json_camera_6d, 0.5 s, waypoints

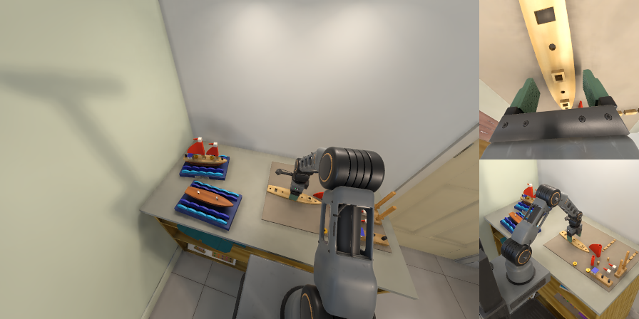R 280 162 823, 0 70 71, 33 -67 66, 75. Base. Camera 1556, 0 -70 -71
{"arm": {"position": [0.280, 0.162, 0.823], "rotation": [-0.944, -0.236, 0.232, 0.331, -0.674, 0.661], "gripper": 0.075}, "base": [0.000, 0.000, 0.000]}

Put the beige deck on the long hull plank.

{"arm": {"position": [0.279, 0.185, 0.846], "rotation": [-0.944, -0.236, 0.232, 0.331, -0.674, 0.661], "gripper": 0.075}, "base": [0.000, 0.000, 0.000]}
